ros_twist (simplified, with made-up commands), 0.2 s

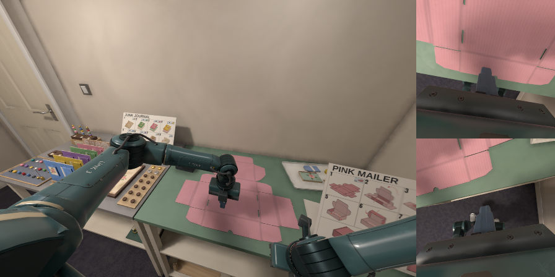R 351 -107 96, 31 4 -95, 12 -99 0, 0. L 469 109 88, 1 2 -100, 11 -99 -2, 0. Base. Head 21 30. Camera 114 34 606, 81 32 -50, 37 -93 0

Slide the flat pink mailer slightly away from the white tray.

right_twist: {linear: {x: 0.000, y: 0.000, z: 0.000}, angular: {x: 0.00, y: 0.00, z: 0.00}}
right_gripper: {position: 0.000}
left_twist: {linear: {x: 0.000, y: 0.000, z: 0.000}, angular: {x: 0.00, y: 0.00, z: 0.00}}
left_gripper: {position: 0.000}
cmd_vel: {linear: {x: 0.179, y: 0.131}, angular: {z: 0.07}}
head: {pan: 0.00, tilt: 0.00}
